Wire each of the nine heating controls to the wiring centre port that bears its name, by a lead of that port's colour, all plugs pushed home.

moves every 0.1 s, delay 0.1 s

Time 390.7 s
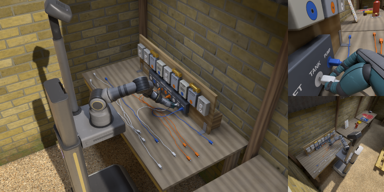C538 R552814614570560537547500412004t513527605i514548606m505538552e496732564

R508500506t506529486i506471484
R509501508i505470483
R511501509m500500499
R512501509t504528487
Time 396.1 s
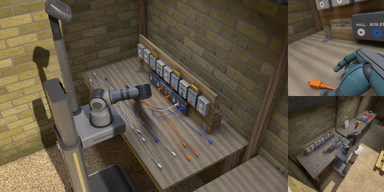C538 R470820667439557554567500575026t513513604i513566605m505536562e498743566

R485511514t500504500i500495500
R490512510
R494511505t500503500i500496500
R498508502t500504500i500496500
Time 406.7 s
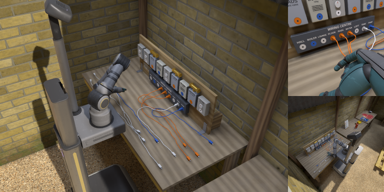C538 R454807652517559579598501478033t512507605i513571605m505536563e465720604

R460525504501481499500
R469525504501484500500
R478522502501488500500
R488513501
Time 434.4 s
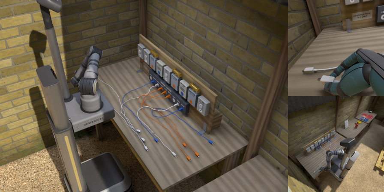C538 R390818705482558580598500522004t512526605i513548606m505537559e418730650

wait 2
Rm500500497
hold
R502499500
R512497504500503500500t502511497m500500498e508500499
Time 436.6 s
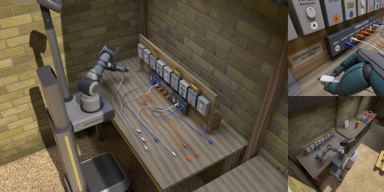C538 R468805708550559564578501438004t513526605i514548606m506537554e443725641

R548505462499518500500
R548506466499518500500
R547509472500518500500
R546512480500517500500
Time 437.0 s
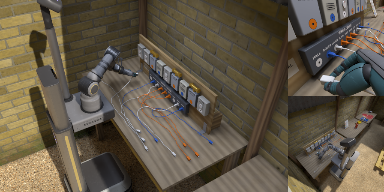C538 R487807696564559550561500421004t513526605i514548606m506537554e449726638

R543515487500515500500
R537515494500512500500
R529513498500510500500
R518508500
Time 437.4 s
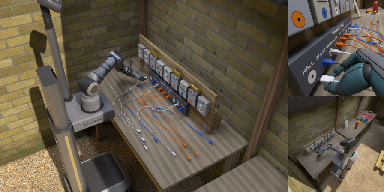C538 R501813692571559538547500412004t513526605i514548606m506537554e453735639

hold
hold
R500499499500500500500
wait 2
R502499500500500501500
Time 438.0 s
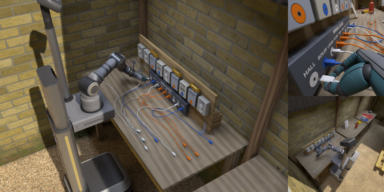C538 R503814692572559536545500411004t513526605i514548606m506537554e453737639

R503499501499499502500
R504499502
R504500502
R504500501
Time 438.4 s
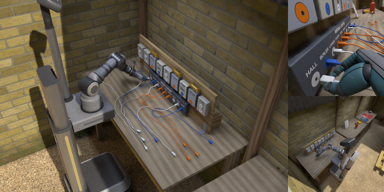C538 R504814693571561536546500411004t513526605i514548606m506537554e453737639

R504500501
R504499501
R505499502
hold
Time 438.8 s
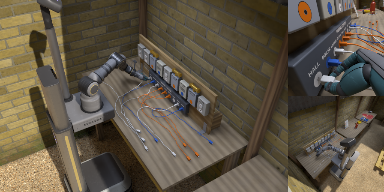C538 R505814694571561536546500411004t512526605i514548606m506537554e453738639

hold
hold
R504500502t504519493i503482492m500501500
R505501503t505528488i505474486
R507501505t505529487i505472485
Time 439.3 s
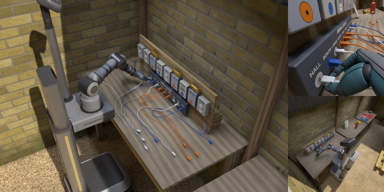C538 R506814694571561536546499411003t512527604i515548606m506537553e453738640

R510501507t506528487i504471483
R511501508i505472484m500500499
R512500508
R512500507t505527487i506471484
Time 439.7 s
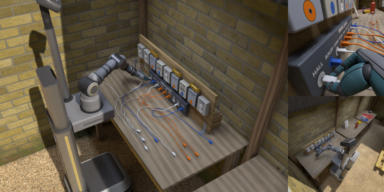C538 R507814695571561536545499411002t511528604i513548606m506538553e453740640

hold
hold
hold
R505500502t503514495i503484494
R502499500t501500500i500499500
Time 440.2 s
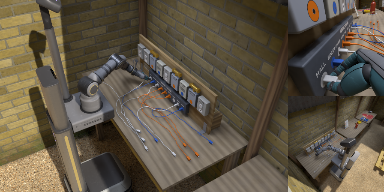C538 R508813696571561536545500411002t509529603i513549606m506538553e453740640

R501500500t500499500i500501500
R500500499t500499500i500501500
R498500498t500499500i500501500
R496499497t500498500i500502500
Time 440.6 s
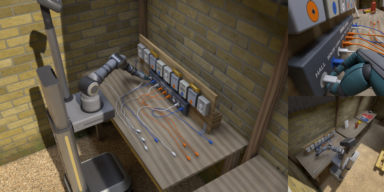C538 R507813696571561536546500411005t509527604i513552606m506538553e453739640

R491494494t501491500i499509499m500499504
R486488491t502485500i499515498
R477477486t503482501i500517499m500499507
R473470484t502488501
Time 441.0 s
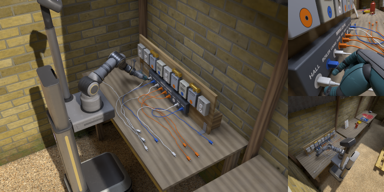C538 R502810693571561536546500411024t511514604i512565605m506537557e453733638

R480476487m500500505
R490488493
R499497498
hold
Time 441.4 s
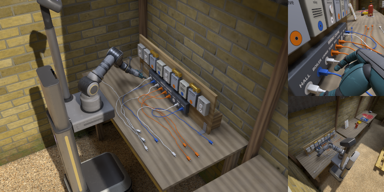C538 R497803689571561536546500411033t512508605i513571605m506537562e452726636

Rm500500501
B500501500
B500510500
B500524500
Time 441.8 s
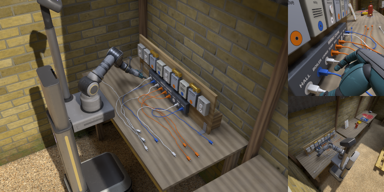C538 R496803690571561536546500411033t512508605i513571605m506537562e451726637

B500539500
B499546500
B499544500
B500532500
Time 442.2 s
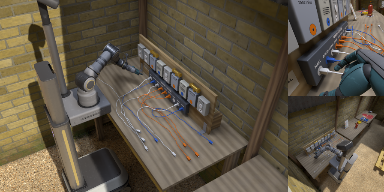C538 R487804706571561536546499411033t512508605i513571605m506537562e442726652

B500515500
hold
hold
hold
